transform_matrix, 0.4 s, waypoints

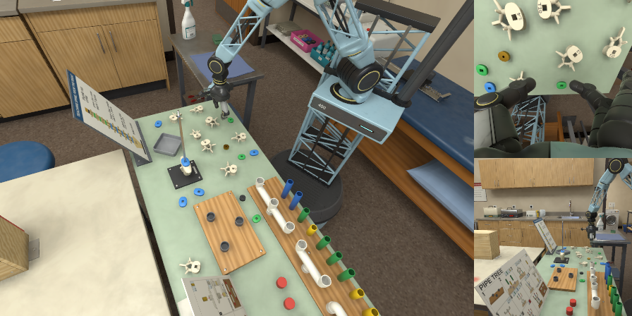R 381 -473 130, -6 -2 -100, -45 -89 5, 63, tips 0 -44 169, 30 125 157, 0 42 172, -30 124 157. Base. Camera 1106 129 934, -53 -34 -78, -62 78 8
matrix: 0.889 -0.454 -0.062 0.381 -0.456 -0.890 -0.022 -0.473 -0.045 0.048 -0.998 0.130; gripper: 0.063; thumb: 0.000 -0.044 0.169; index: 0.030 0.125 0.157; middle: 0.000 0.042 0.172; ring: -0.030 0.124 0.157
base: 0.000 0.000 0.000

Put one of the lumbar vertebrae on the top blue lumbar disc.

matrix: 0.548 -0.834 -0.064 0.365 -0.836 -0.548 -0.029 -0.519 -0.011 0.069 -0.998 0.096
base: 0.001 0.000 0.001
